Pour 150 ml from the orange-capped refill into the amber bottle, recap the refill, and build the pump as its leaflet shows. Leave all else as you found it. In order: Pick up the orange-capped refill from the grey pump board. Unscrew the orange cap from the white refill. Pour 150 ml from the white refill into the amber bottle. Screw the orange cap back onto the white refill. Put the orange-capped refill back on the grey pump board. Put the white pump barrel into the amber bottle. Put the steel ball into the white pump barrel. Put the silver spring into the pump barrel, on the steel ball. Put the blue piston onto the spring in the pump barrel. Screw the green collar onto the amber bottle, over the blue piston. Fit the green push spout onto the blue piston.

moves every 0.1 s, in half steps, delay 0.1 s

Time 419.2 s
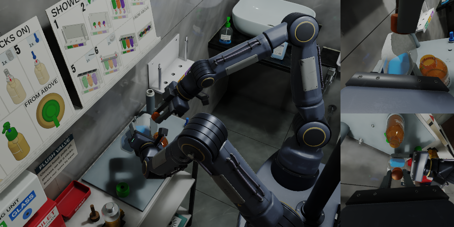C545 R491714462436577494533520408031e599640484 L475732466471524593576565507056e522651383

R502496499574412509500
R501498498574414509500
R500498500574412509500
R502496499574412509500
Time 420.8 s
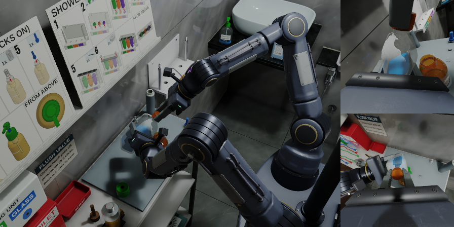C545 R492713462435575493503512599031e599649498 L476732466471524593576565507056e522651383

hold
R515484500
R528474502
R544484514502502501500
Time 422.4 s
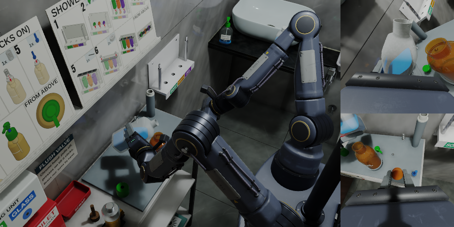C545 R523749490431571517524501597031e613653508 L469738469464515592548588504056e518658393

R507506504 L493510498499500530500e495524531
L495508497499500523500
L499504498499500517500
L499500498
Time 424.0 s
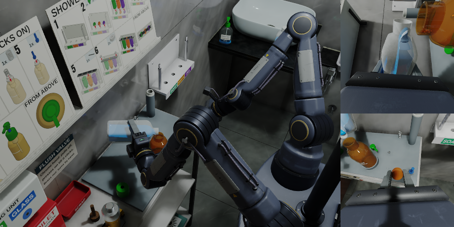C545 R524750491431571517525501597031e613654509 L468732468460497592488599498056e520662402

L501496498501500502500
hold
hold
hold
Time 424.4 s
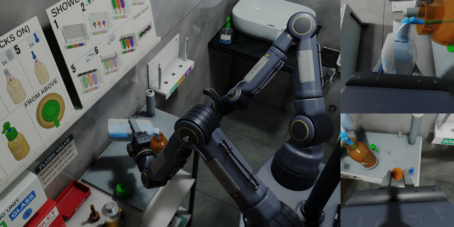C545 R524750491431571517525501597031e613654509 L468731468461496592487599499056e520662402

hold
hold
hold
hold
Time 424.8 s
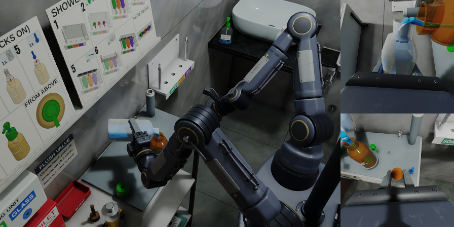C545 R524750491431571517525501597031e613654509 L468731468461496592487599499056e520662402

hold
hold
hold
hold
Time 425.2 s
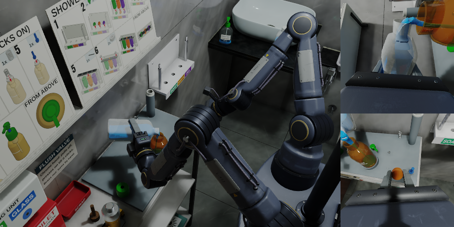C545 R524750491431571517525501597031e613654509 L468731468461496592487599499056e520662402

hold
hold
hold
hold
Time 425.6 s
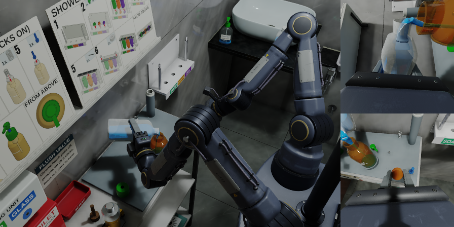C545 R524750491431571517525501597031e613654509 L468731468461496592487599499056e520662402

hold
hold
hold
hold
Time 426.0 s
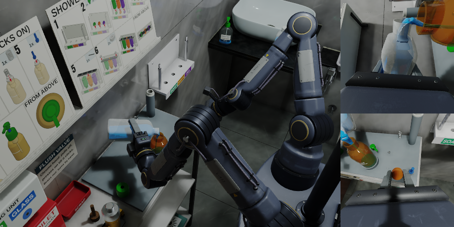C545 R524750491431571517525501597031e613654509 L468731468461496592487599499056e520662402

hold
hold
hold
hold
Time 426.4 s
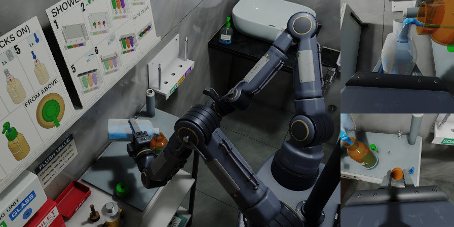C545 R524750491431571517525501597031e613654509 L468731468461496592487599499056e520662402

hold
hold
hold
hold
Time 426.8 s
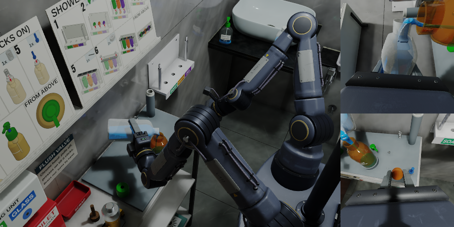C545 R524750491431571517525501597031e613654509 L468731468461496592487599499056e520662402

hold
hold
hold
hold
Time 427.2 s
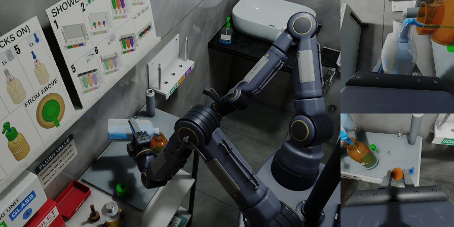C545 R524750491431571517525501597031e613654509 L468731468461496592487599499056e520662402

hold
L501492498500500506500
L503488497499500511500
L504490499
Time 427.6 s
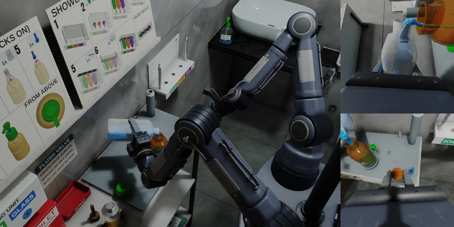C545 R524750491431571517525501597031e613654509 L468731468461495592484599498056e520662402

hold
hold
hold
L501496498
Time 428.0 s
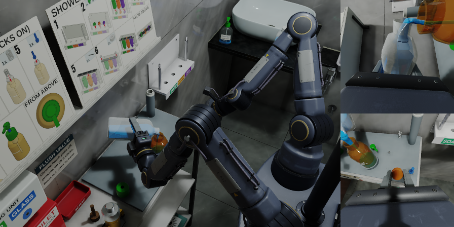C545 R524750491431571517525501597031e613654509 L468730468461495592482598498056e521661402

hold
hold
hold
hold
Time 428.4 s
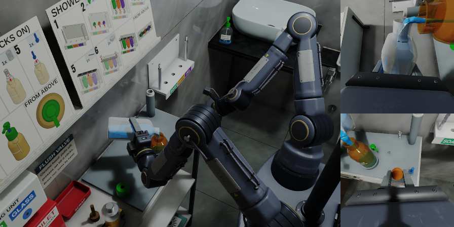C545 R524750491431571517525501597031e613654509 L468730468461495592482598498056e521661402

hold
hold
hold
hold
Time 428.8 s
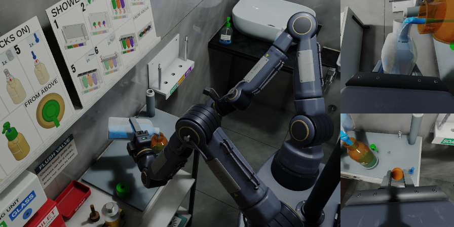C545 R524750491431571517525501597031e613654509 L468730468461495592482598498056e521661402

hold
hold
hold
hold
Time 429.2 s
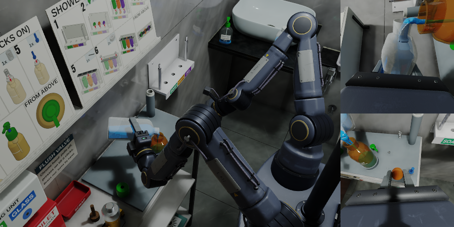C545 R524750491431571517525501597031e613654509 L468730468461495592482598498056e521661402

hold
hold
hold
hold
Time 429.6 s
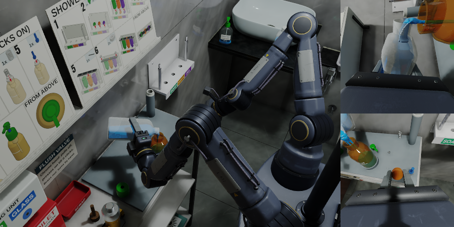C545 R524750491431571517525501597031e613654509 L468730468461495592482598498056e521661402

hold
hold
hold
hold
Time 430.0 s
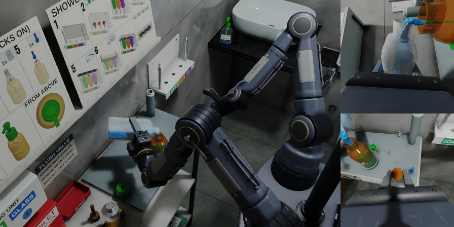C545 R524750491431571517525501597031e613654509 L468730468461495592482598498056e521661402

hold
hold
hold
hold
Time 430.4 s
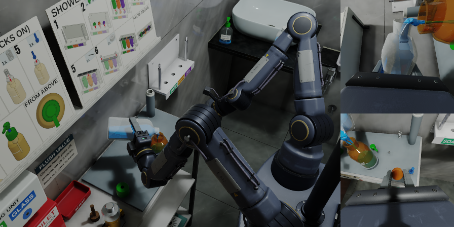C545 R524750491431571517525501597031e613654509 L468730468461495592482598498056e521661402

L501500498
L499510498500500487500
L495522497503500474500
L495526497504500465500
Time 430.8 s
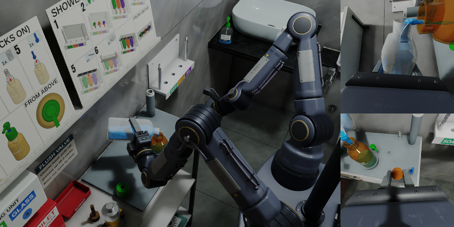C545 R524750491431571517525501597031e613654509 L468732468460498592491600499056e520662401

L497526497504500465500
L499522498504500465500
L499520498502500466500
L501518498503500468500e494502494
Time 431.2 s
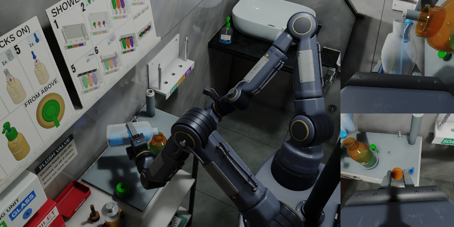C545 R524750491431571517525501597031e613654509 L467737468461505592516599501056e517663399

L504516499503500470500e494502495
L503510497502500479500e497502497
hold
L501498498
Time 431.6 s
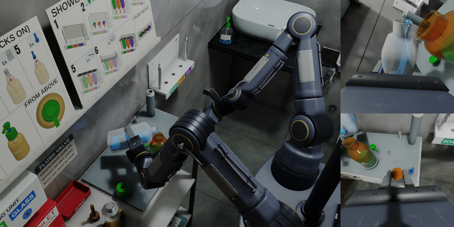C545 R524750491431571517525501597031e613654509 L467740468462510592531595502056e517662398

hold
hold
hold
hold
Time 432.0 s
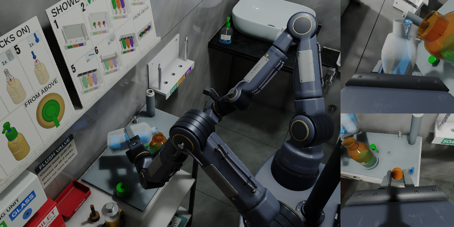C545 R524750491431571517525501597031e613654508 L467740468462510592531595502056e517662398

hold
hold
hold
hold
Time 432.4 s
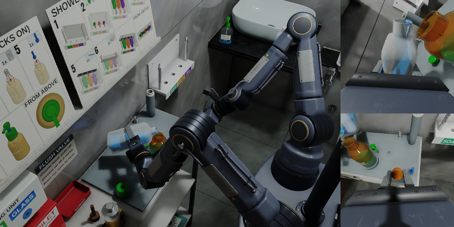C545 R524750491431571517525501597031e613654508 L467740468462510592531595502056e517662398

hold
hold
hold
hold
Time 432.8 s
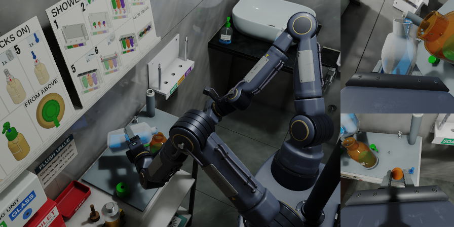C545 R524750491431571517525501597031e613654509 L467740468462510592531595502056e517662398

hold
R492482488499498502500 L504494499501500496500
R480464475497494505500 L506490498503500489500
R464438459496490507500 L508486498504500478500
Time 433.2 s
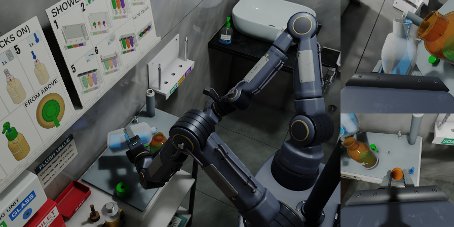C545 R523748490431570516524501597031e613652507 L467740468462511592533594503056e517662397

R453422447495488510500 L510484497503500470500
R447410441493486512500 L515482495503500468500
R446410439493484512500 L519480494503500468500
R448410440493484511500 L521478494502500466500
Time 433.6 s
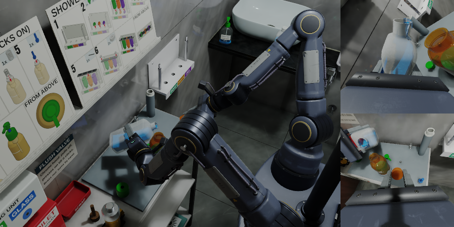C545 R513733479425566508516507599031e614645497 L469737468465516592551586505056e519657392

R448410440493486511500 L523478493504500465500
R449412442493486511500 L524480491503500470500
R453422447493488511500 L520482492503500474500
R458440456494490508500 L515484493502500480500
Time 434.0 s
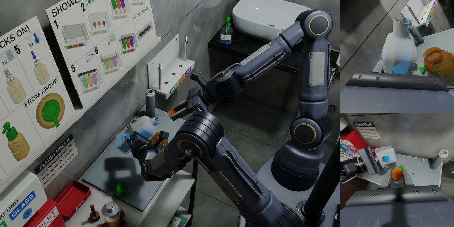C545 R501713467420559495504513599031e614641491 L474733466469522593571570507056e521652385

R467466468495492506500e477512513 L511490495500500487500
R474494485e474514516 L506496498500500494500
R480510496
R486514496
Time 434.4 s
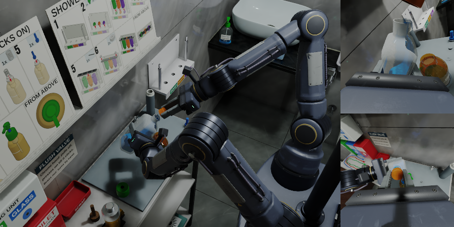C545 R495710462419557491500515599031e609643494 L475732466471524593576565507056e522650383

R491512497
hold
R498498499
R498496499
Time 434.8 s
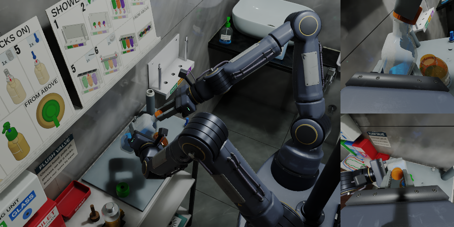C545 R493712462419557491500515599031e607644494 L475732466471524593576565507056e522650383

R498496499
R496496501503502489500
R496498501503502476500
R498500499503500468500
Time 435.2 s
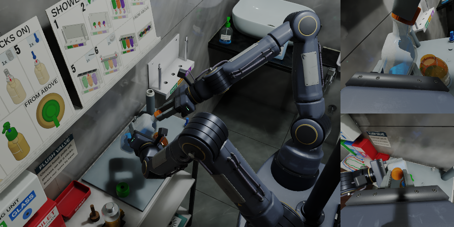C545 R493711462422562492501514599031e604645495 L475732466471524592576564507056e522650383

R498502499503500468500 L503498497
R499504498504500478500
R499506498
R499506498
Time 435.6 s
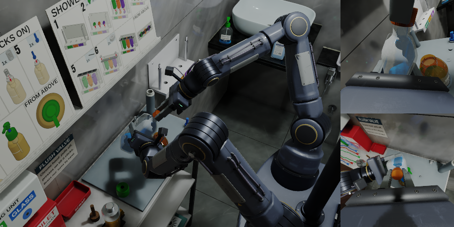C545 R492712462435575493503512599031e599648497 L475732466471524593576565507056e522650383

R498506501
hold
hold
hold
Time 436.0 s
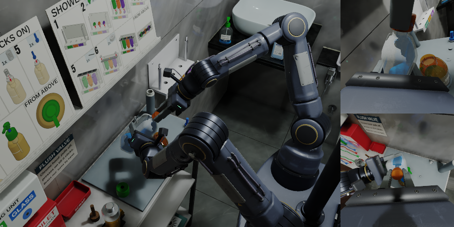C545 R491713462434575494503512599031e598648497 L475732466471524592576565507056e522650384

R502500499
R502500499496504499506
R502500499472532498500
R502498499444564496500
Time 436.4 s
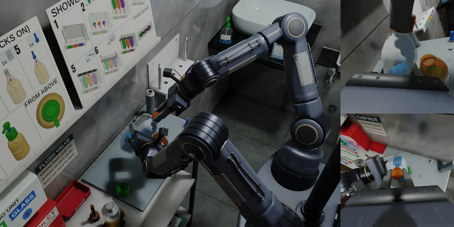C545 R491714462435575493507514599031e598648497 L475732466470524592575565507056e522650384

R502498499429582492500 L503498497502502499500
R502498499424588492500
R502498499422590492500
R502498499425590494500
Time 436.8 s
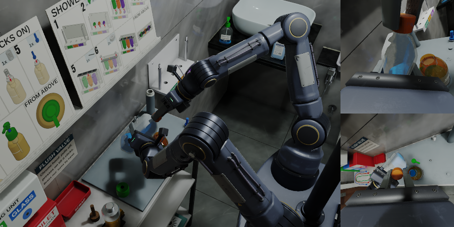C545 R491714462435576494557554562031e599645492 L475732466471524592575565507056e522650383

R502498499422590492500
R502496499422590492500e500492485
R500496500422590492500
R502496499423590494500
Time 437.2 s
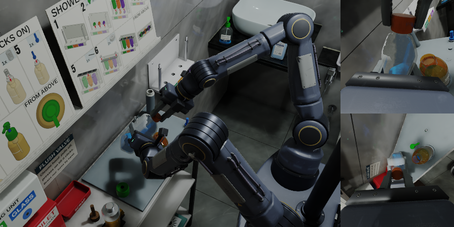C545 R491714462436576494576563483031e599642488 L475732466471524593576565507056e522650383

R502498499423590494500
R502498499425590494500
R500498500423590494500
R500496500425588494500
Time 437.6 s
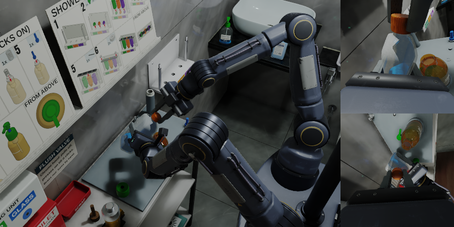C545 R491714462436577493545530416031e600640483 L475732466471524593576565507056e522650383

R500496500423590494500
R500496500425590494500
R500496500425588494500
R500496500422590492500
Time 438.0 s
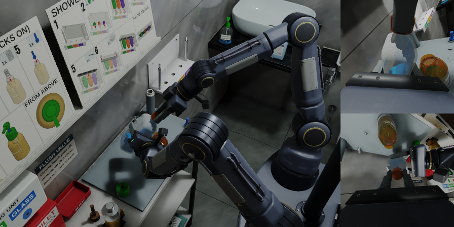C545 R491714462436576493485478404031e600638478 L475732466471524593576565507056e522650383

R501498502425590494500
R500498500423590494500
R502498499425590494500
R501498502422592492500
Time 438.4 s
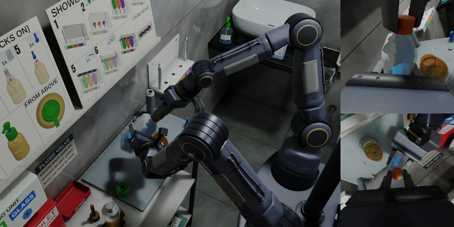C545 R491714461435576492435440454031e600636473 L475732466471524592576565507056e522650383

R501498502422590492500
R501498502422590492500
R502498501423590494500
R502498499423590494500
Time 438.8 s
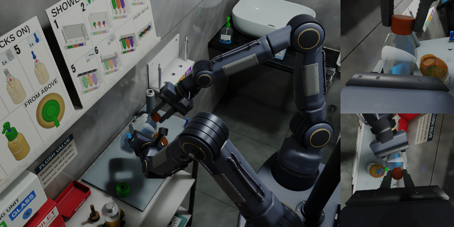C545 R491714462435576492427441535031e599635467 L475732466471525592576565507056e522650384

R502498499422590492500
R500498500424588492500
R502498499424588492500
R502500501425588494510
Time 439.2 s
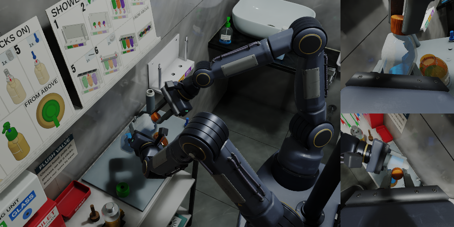C545 R491714462435576493467481593031e599634460 L475732466471525592576565507056e522650383

R502498499451558496507
R502498499479526498500
hold
hold
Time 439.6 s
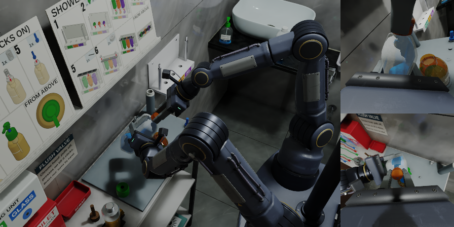C545 R490714462435576494502510600037e598633457 L475732466471524593576565507056e522650383

R504500499501498502500 L502496499
R504500499504494501500
R504500499528468504500
R502498499554436507500
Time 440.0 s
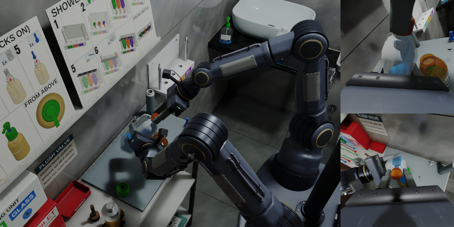C545 R491714462435575493498507600038e598633458 L475732466471524593576565507056e522651383

R502498499571418508500
R502498499576412508500
R503498497576412508500
R504498499576412508500
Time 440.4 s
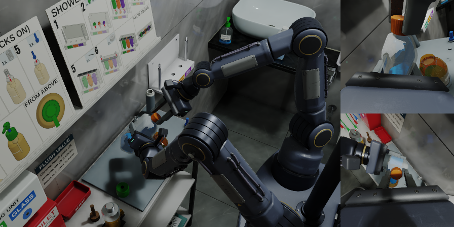C545 R491714462434575493447461575038e599634464 L475732466471524593576565507056e522651383

R502498499578410508500
R502498499574414509500
R502498499574414509500
R504500499573416507500
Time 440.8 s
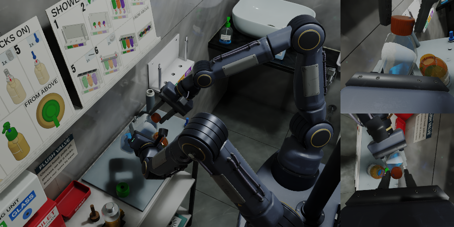C545 R491714462434575492425434502038e600635470 L475732466471524593576565507056e522651383

R502498499549444504500
R502498499520476502500
hold
R502500499500500500497
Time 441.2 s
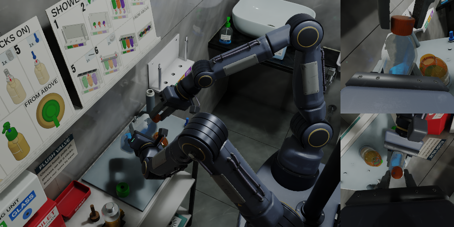C545 R491714462435576492433438459038e600636473 L475732466471524593576565507056e522651383

hold
hold
hold
R504498499500500500497
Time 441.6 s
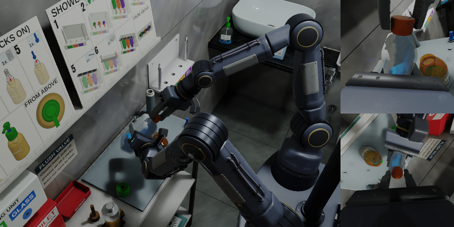C545 R491714462435576492433438459035e599636473 L475732466471524593576565507056e522651383

hold
R502498499500500500497
hold
R502498499500500500497
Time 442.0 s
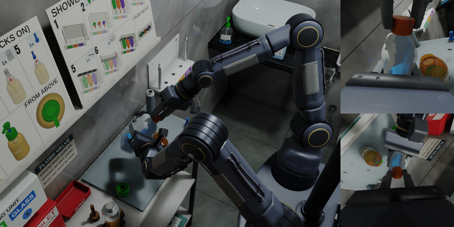C545 R491714462435576492433438459031e599636473 L475732466471524593576565507056e522651383

hold
R502498499498504501497
R502498499479526498500
R502498499457550496500
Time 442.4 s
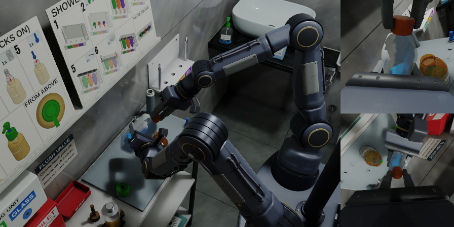C545 R491714462435576493432438462031e599636472 L475732466471524593576565507056e522651383

R502498499442566495500
R501498498440570495500
R501498498439570493500
R501498498442568495500
